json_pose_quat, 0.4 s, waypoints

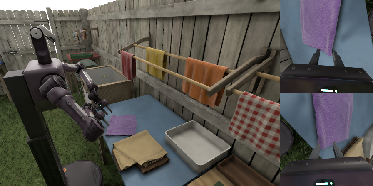R 337 -114 71, 51 -24 -83, 75 -35 56, 40. L 419 60 71, 50 -24 -83, -75 36 -56, 41. Base. Camera 137 -1054 811, 43 79 -44, 88 -48 -1
{"right": {"position": [0.337, -0.114, 0.071], "rotation": [0.249, 0.807, 0.511, 0.159], "gripper": 0.040}, "left": {"position": [0.419, 0.060, 0.071], "rotation": [0.155, -0.510, 0.809, -0.248], "gripper": 0.041}, "base": [0.000, 0.000, 0.000]}

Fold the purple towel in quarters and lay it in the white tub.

{"right": {"position": [0.372, -0.129, 0.085], "rotation": [0.211, 0.772, 0.580, 0.151]}, "left": {"position": [0.422, 0.047, 0.084], "rotation": [0.142, -0.580, 0.773, -0.211]}}
